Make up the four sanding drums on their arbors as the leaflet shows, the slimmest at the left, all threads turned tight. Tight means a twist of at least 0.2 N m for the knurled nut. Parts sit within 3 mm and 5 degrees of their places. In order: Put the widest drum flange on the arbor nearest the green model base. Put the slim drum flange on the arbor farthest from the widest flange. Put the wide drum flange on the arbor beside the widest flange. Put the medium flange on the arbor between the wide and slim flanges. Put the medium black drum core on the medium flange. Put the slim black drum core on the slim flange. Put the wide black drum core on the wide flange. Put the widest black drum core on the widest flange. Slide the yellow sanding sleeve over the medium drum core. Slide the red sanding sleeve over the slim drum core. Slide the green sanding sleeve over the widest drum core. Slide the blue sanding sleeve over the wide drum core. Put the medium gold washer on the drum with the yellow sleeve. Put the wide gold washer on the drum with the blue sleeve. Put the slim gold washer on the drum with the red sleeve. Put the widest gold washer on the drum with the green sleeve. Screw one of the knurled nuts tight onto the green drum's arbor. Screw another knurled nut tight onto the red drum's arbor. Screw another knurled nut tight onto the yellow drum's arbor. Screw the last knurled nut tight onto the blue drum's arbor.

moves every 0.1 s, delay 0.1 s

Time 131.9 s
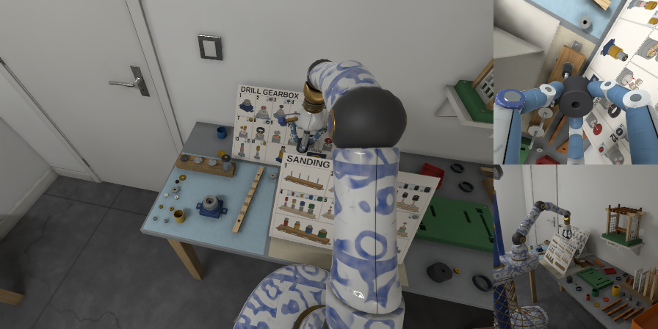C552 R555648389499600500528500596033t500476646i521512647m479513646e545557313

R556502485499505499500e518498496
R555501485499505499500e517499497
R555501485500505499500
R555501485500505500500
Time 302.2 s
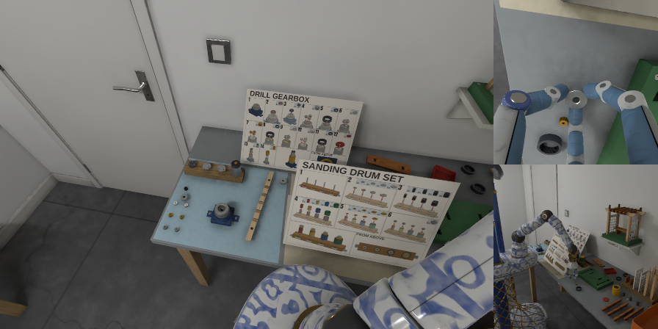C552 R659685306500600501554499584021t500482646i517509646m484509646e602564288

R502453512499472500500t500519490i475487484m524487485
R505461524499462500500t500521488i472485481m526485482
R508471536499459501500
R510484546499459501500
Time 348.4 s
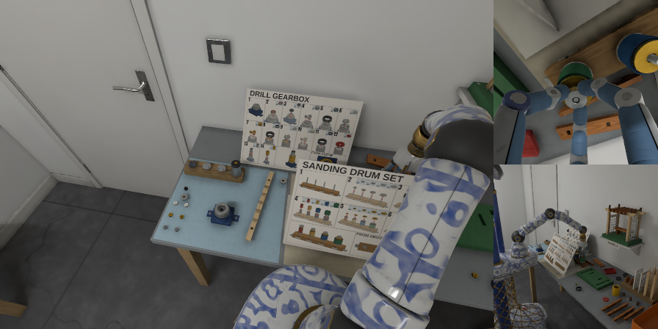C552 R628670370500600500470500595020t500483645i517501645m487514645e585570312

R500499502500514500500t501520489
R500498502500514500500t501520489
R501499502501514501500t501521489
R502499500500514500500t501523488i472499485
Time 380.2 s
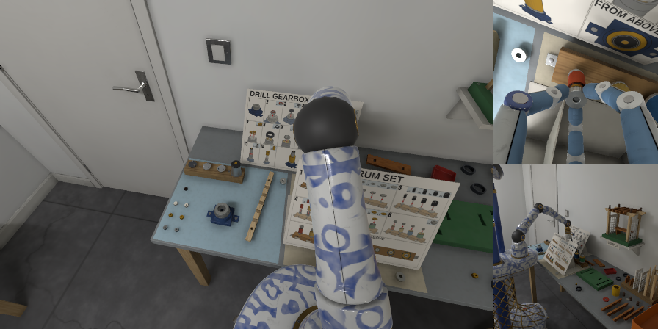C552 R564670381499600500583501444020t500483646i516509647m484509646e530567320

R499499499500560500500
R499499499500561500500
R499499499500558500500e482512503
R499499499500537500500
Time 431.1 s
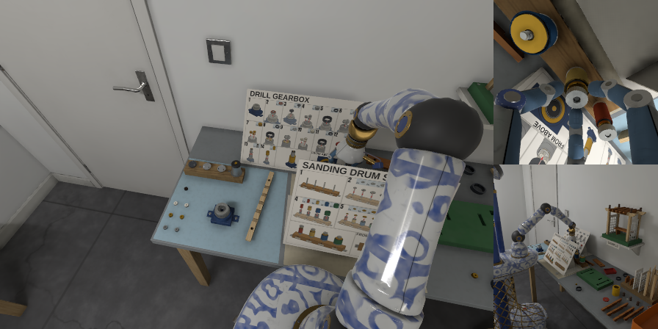C552 R584670378500600500403500476034t500476647i522513647m479513646e569561313

Rt500505500i496497500
Rt500505500i495498500m504498500
Rt500505500i495498500m504498500
Rt500501500i499500500m504497500
Rt500505497i493496496m506496497
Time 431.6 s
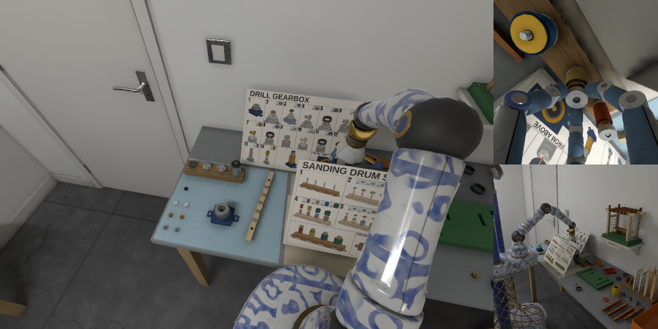C552 R584670378500600500403500476024t500481647i518510648m483510647e569561313

Rt500514492i482489489m516490490
Rt500518491i478487486m520488487
R500499500i479488487
R500499500500504500500t500516492i479488488m518489489
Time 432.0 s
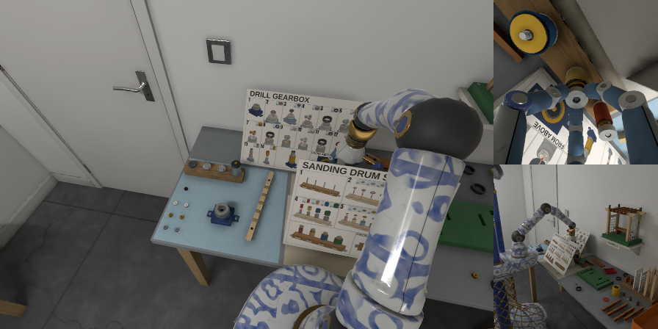C552 R584670378500600500403500476021t500483646i517510646m484509646e569561313

R500499500500525500500
R499499500500547500500
R499499500500559500500t500517492i478487487m520488488
R499499500500560500500t500519490i475486485m522487486
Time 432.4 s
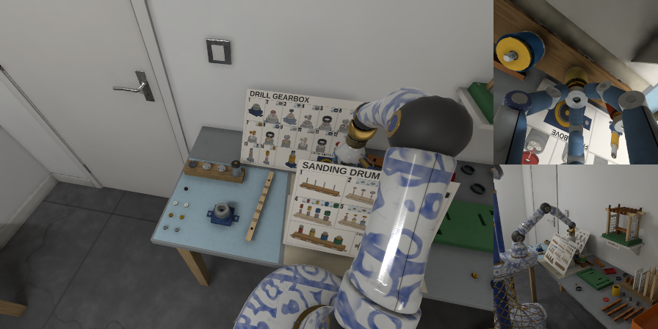C552 R584671378500600500405500532021t500482646i517509646m484509646e565561314

R499499500501561500500t500522488i473484482m525486483
R499499500501561500500t500523487i472484481m526485482e480501505
R499499500500562501500
R499499501500560501500
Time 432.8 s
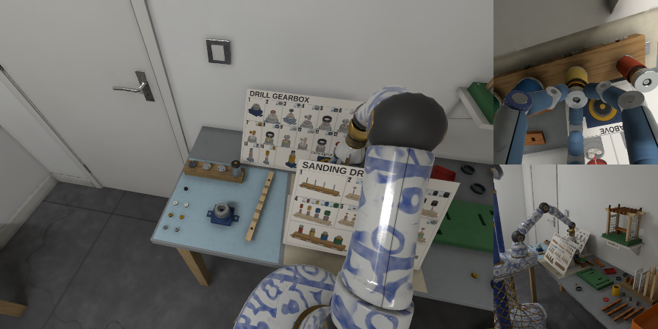C552 R584670378500600500465500594020t500482646i516509646m484509646e557561316

R499499501500561500500
R499499501501561500500
R499499501501561500500
R500499501500561500500
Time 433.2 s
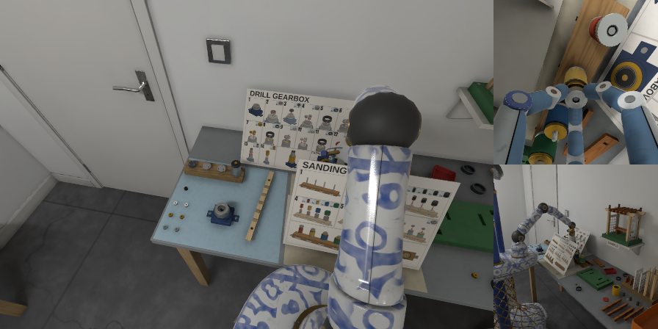C552 R584670378500600500551500586020t500482646i516509646m484509646e551563319

R500499501500560500500e480507507
R500499501501561500500
R499499501501561500500
R500499501500560500500i474483482m527486482
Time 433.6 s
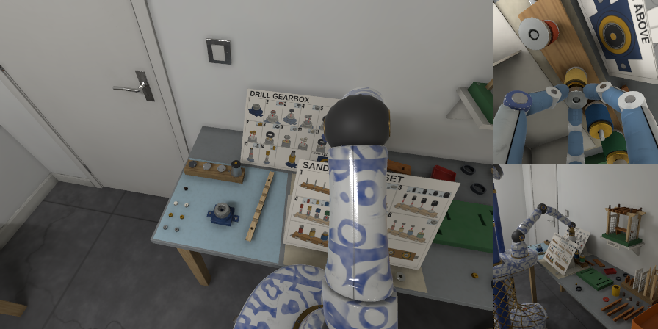C552 R584671378499600500599501514020t500483646i516510646m484509646e543566321

R500499501500560500500
R500499501500561499500
R500499500500561499500
R500499500501561500500t500522488i473482481
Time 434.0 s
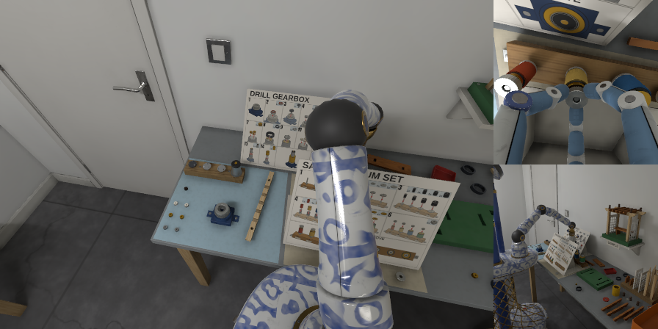C552 R584671378500600500574500433020t500483646i517509646m485510646e537570324

R500499500501562500500e483513506
R500499500500560500500
R500499500500561500500
R500499500500557500500i470486480m523482482
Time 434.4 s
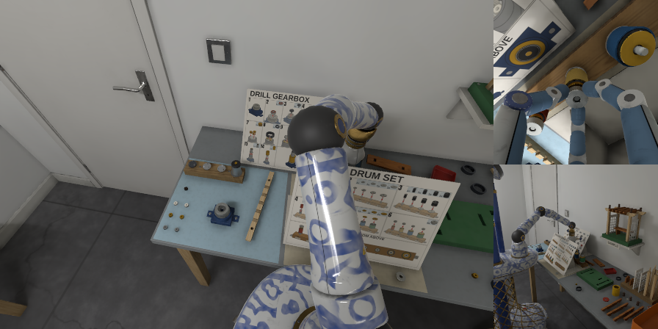C552 R584671378500600500493500400021t500483646i519506646m487512645e531575326

R500499499500536500500
Ri469488480m522481483
hold
hold
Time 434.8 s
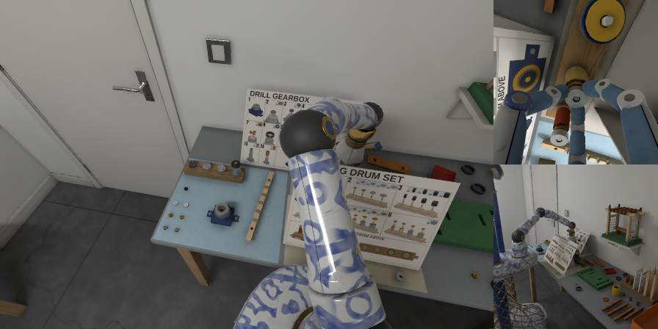C552 R584671378500600500462500407020t500482646i518507646m486511645e529577326

Rt500512495i484493492m512490493
Rt500501500i500499500m501500500
Rt500499500i501500500m500501500
Rt500499500i501501500m499501500
Rt500499499i501501499m499501499
R500500500t500498499i501501499m498501499
Rt500496499i503503500m495501500
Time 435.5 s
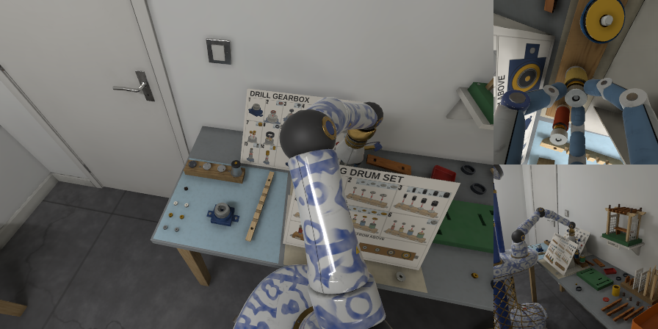C552 R584670378500600500463500407027t500479646i521508646m484512645e529577326

Rt500495500i502504500m495501501
Rt500497500i501504500m495500501
hold
R500500500500487500500
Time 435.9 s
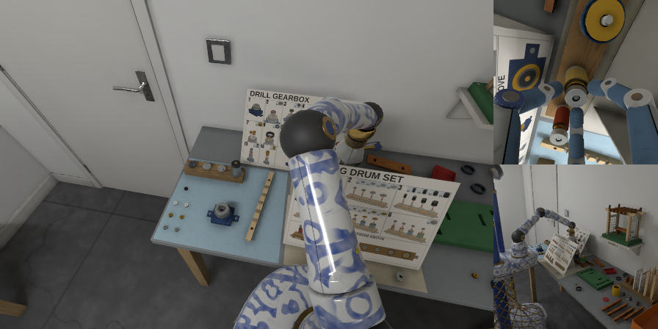C552 R584670378500600500463500407035t500475646i522512646m479513646e529577326

R500500500500464500500
R501499500500446500500e510490496
R501499499500440500500
R500499500500438500500
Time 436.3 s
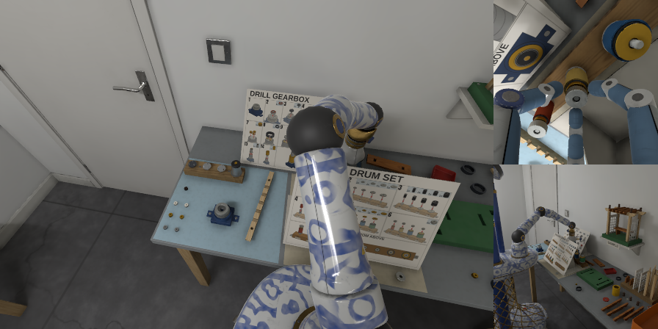C552 R584670378500600500529500404035t500475646i522513646m478513646e533573325

R500499500500439500500
R500499500500439500500
R500500500500439499500
R501500500500440499500e513492495
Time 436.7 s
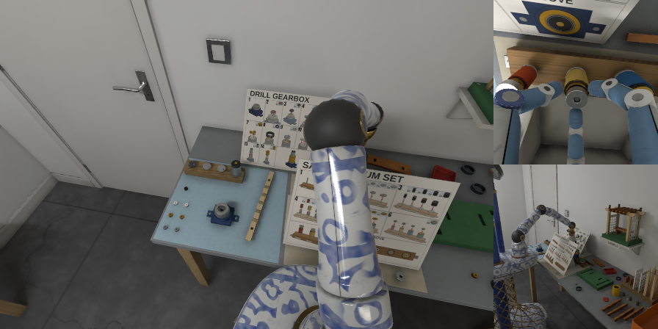C552 R584670378500600500593500462035t500475646i522513646m478513646e539568322

R501499500500440500500
R500499500499440500500
R500499500499439500500
R500500500500439500500
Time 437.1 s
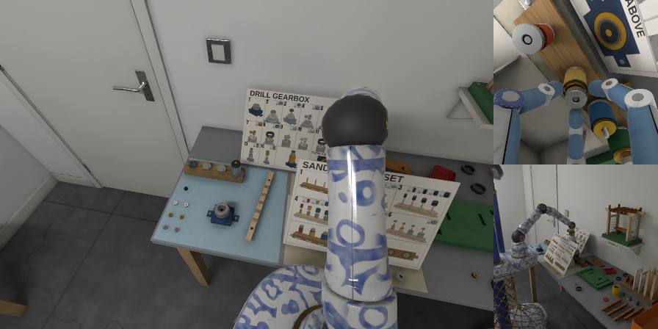C552 R584670378500600500588500548035t500475646i522513646m478513646e546564320

R501500500500439500500
R500500500500440500500
R500499500499439500500e514496496
R500500500499440500500
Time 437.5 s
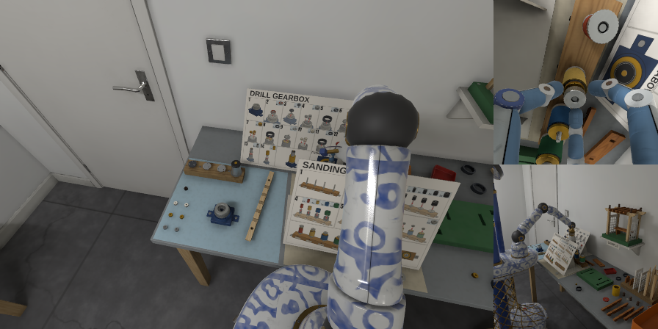C552 R584670378500600500518500598035t500475646i522513646m478513646e553562318

R500500500500439500500
R501500500500439500500
R501499500500439500500
R500499500499439499500
